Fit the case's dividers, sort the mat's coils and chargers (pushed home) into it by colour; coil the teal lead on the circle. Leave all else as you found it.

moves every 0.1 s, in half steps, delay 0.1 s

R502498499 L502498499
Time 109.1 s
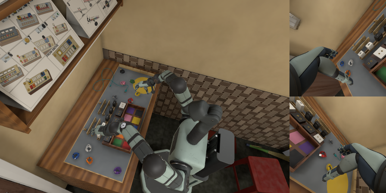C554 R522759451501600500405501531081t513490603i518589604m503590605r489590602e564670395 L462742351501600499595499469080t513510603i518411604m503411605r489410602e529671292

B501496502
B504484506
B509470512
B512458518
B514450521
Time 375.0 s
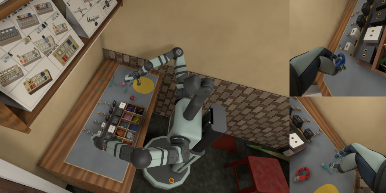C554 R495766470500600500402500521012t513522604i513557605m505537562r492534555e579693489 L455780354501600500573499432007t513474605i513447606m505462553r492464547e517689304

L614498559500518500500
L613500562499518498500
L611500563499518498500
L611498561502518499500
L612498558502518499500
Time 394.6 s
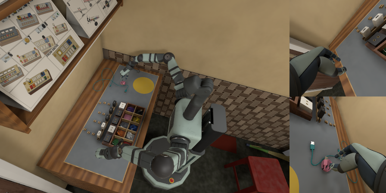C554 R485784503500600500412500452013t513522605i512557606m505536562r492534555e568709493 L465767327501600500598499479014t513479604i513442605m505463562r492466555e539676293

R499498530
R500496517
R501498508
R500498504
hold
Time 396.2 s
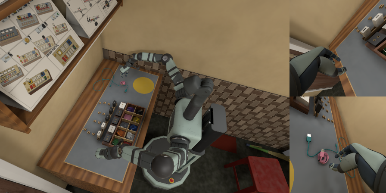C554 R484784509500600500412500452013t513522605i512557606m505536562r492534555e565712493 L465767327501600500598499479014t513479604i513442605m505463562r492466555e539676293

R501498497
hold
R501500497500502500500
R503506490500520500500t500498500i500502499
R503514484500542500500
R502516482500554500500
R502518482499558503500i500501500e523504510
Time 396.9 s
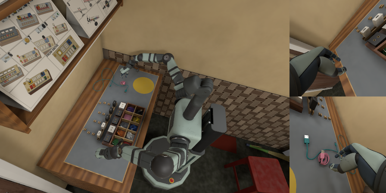C554 R484786507501600500406500467014t513520605i513558605m505536562r492534555e568711494 L465767327501600500598499479014t513479604i513442605m505463562r492466555e539676293

R501518480499560503500e515506507
R503520480500560500500e501504502
R503520480500558500500
R501522480501556502500
R501528485501542502500
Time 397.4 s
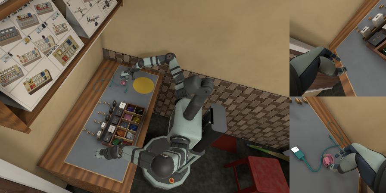C554 R484792502500600499403500522015t513520605i513559605m505536562r492534555e571711495 L465766327501600500598499479014t513479604i513442605m505463562r492466555e539676293

R501530491500526500500
R502518495500512500500
R501504497
hold
R502498499500500500500
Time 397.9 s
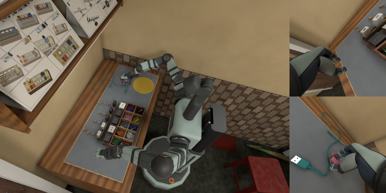C554 R484798500500600500410500544015t513520605i513559605m505536562r492534555e566712493 L465767327501600500598499479014t513479604i513442605m505463562r492466555e539676293

Rt500502500i500499500
Rt500505500i500496500
Rt500505500
Rt500505500i500496500
Rt500504500i500496500
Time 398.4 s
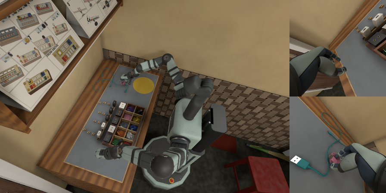C554 R484798500500600500410500544009t513524605i513556605m505536562r492534555e566712493 L465767327501600500598499479014t513479604i513442605m505463562r492466555e539676293

Rt500504500i500496500
Rt500504500i501495500
Ri500501500
Rt500504499i500496499
Rt500508497i501492497m500500498r500500498
Rt501510496i502488496m500500497
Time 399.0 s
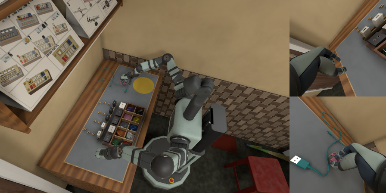C554 R484798500500600500410500544005t513528605i513554606m505536562r492534555e566712493 L465767327501600500598499479014t513479604i513442605m505463562r492466555e539676293

Rr500500497
Rt501511497m500500497
Rm500500497r500500498
Rr500500498
Ri501489497m500500497r500500498
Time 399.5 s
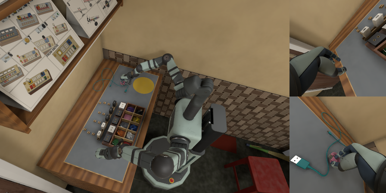C554 R484798500500600500410500544003t513529604i513552605m506536558r492534552e566712493 L465767327501600500598499479014t513479604i513442605m505463562r492466555e539676293

hold
Rm500500497r500500498
R502494499
R502474499
R503448497m500501499r500501499
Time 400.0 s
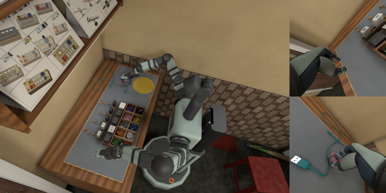C554 R484798500500600500410500544003t513529604i513552605m506536554r492534549e566712493 L465767327501600500598499479014t513479604i513442605m505463562r492466555e539676293

R506428487500496500500
R508424469500492500500
R513444433500480500500r500501499
R519472399502468499500
R524490382502462499500e505490496
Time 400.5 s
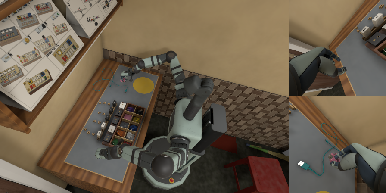C554 R486782492499600499407500537004t513529604i513552605m506537553r492535548e572704493 L465767327501600500598499479014t513479604i513442605m505463562r492466555e539676293

R524496376500460500500e495492493
R524500376499460498500e486490490
R524498376499460498500
R524500376500460500500
R524500376500460500500
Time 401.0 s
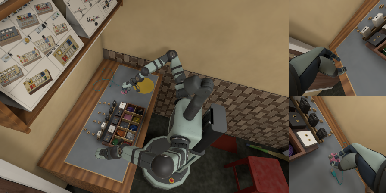C554 R492781459500600500400500500004t513529604i513552605m506537553r492536547e570701490 L465766327501600500598499479014t513479604i513442605m505463562r492466555e539676293

R524500376500460500500
R523498380500462500500
R521498396497466499500
R519498414497472499500e463496471
R514498435500480500500
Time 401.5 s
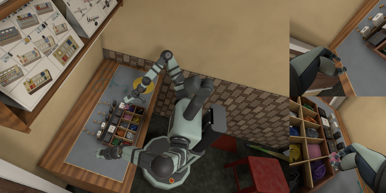C554 R498781427500600501406500465004t513529604i513552605m506537553r492536547e559695481 L465767327501600500598499479014t513479604i513442605m505463562r492466555e538676293

R512500453500486500500
R508502469498490501500
R506506481498494501500
R503506492
R501506497500498500500
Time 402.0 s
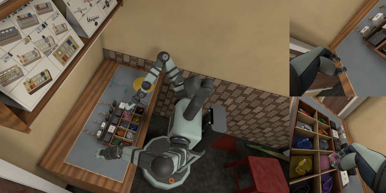C554 R500781415500600500412500453004t513529604i513552605m506537553r492536547e554694476 L465767327501600500598499479014t513479604i513442605m505463562r492466555e539676293

hold
hold
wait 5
R503498503
hold
R503500501
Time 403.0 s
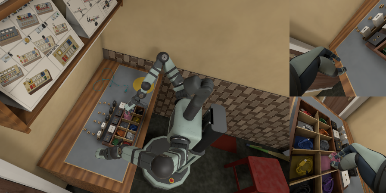C554 R500782415500600500412500452004t513529604i513552605m506537553r492536547e553695476 L465767327501600500598499479014t513479604i513442605m505463562r492466555e539676293

hold
hold
R503514497
R505528496
R505534496t502511496
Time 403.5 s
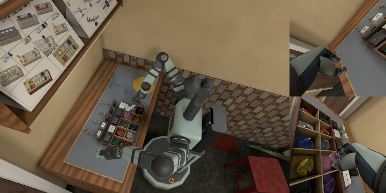C554 R500785415500600500412500452004t513529604i513552605m506537553r492536547e552695476 L465767327501600500598499479014t513479604i513442605m505463562r492466555e539676293

R501534497
R497532497
R495530498
R497528499
R502524499
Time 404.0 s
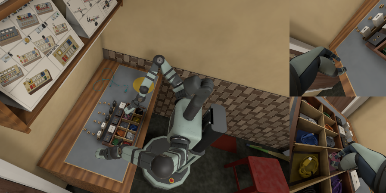C554 R499794414500600500412500452004t513529604i513552605m506537553r492536547e547701475 L465767327501600500598499479014t513479604i513442605m505463562r492466555e539676293

R502514499
hold
hold
hold
Lt500503501i500496501m500500504
Lt499513502i500485502m499496519
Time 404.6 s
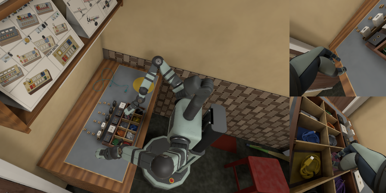C554 R499796414500600500412500452004t513529604i513552605m506537553r492536547e545703474 L465767327501600500598499479014t513479604i513442605m505463562r492466555e539676293

Lt500523501i505476501m498477537
Lt500526499i507475498m498456538
Lt500520497i505483497m499453523
Li504492498m502470506
Lm502484500
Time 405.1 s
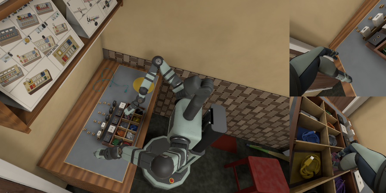C554 R499796414500600500412500452004t513529604i513552605m506537553r492536547e545703474 L465767327501600500598499479078t512508604i518413605m503420606r492466555e539676293

hold
hold
Rt501506498i501494498 Lt500492501i500503501m500505500
Rt500501500i500499500 Lt500489501i500507501m500509499
Rt500499500i500501500 Lt500487501i500509501m500511500
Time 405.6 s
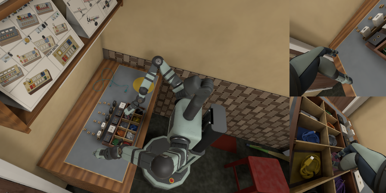C554 R499796414500600500412500452004t513528604i513552605m506537553r492536547e545703474 L465767327501600500598499479080t512506604i520412605m505413606r492466555e539676293

Lt500488500i500510500m500511500
Rt500499500i500501500 Lt500489500i500510500m500511500
Rt500499500i500501500 Lt500488500i500510500m500511500
Rt500497500i500503500 Lt500493500i500511500m500511500
Lt500494500i500511500m500505500
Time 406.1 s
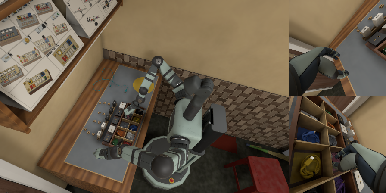C554 R499796414500600501412500452007t513526604i513555605m506537553r492536547e545703474 L465767327501600500598499479046t512488604i520429605m505431605r492466555e539676293

Rt500497500m500499503r500499502 Li500505500m500505500
Rt500498500m500500505r500499504 Lt500497500i500504500m500504500
Rm500500505r500499504 Lm500503500
Rt500499500m500500503r500499505 Lt500501500
Rr500499504 Lt501500500i500501500m500501500
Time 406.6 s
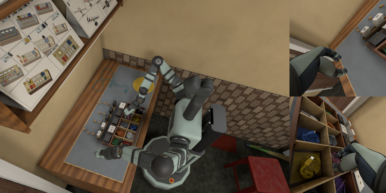C554 R499797414500600500412500452012t513523604i513557605m506537558r492535551e545703474 L465767327501600500598499479033t512484604i520437606m505438605r492466555e539676293

Rm500500502r500499504 Lt500499500
hold
Lt500499500
Rm499500502 L502500512
L501504536
Rm500500502 L497508565500502500500
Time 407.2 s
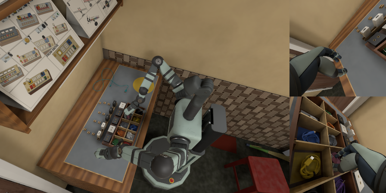C554 R499796414500600501412500452012t513523604i513557605m506537560r492533556e545703474 L465767328501600500598499479032t513483604i520438605m505439605r492466555e538676294

L494512596500504500500
Rm500500501 L494516615
L495516624501504502500
R503490501 L494516626501504502500
R502474499i500499500 L496516625500504500500
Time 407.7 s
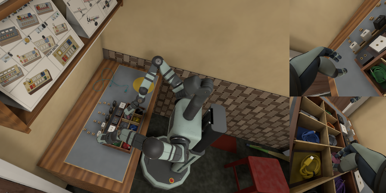C554 R499797414500600500412500452012t513523604i513557605m505536562r492533556e545703474 L462771354501600500597499477032t513483604i520438605m505439605r492466555e528675314

R502454499e519478504 L495516624500504500500
R501434502500502500500 L495516622
R500430522500510500500 L496516615503504501500
R497440561500522500500 L496514598
R495452594500534500500 L497510578500502500500
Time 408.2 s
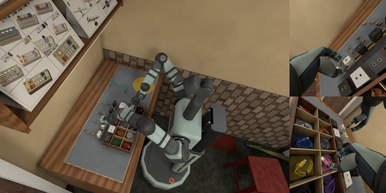C554 R499784416500600500411500455011t513523604i513557605m505536562r492533556e552695476 L460775388501600500596499473032t513483604i520438605m505439605r492466555e522683341

R493460612500540500500 L499506560500502500500
R491464619500544500500 L498506541
R491464619500544500500e558508534 L499506526
R492464614502542499500e549510528 L499504513
R493466612502542499500 L500504504
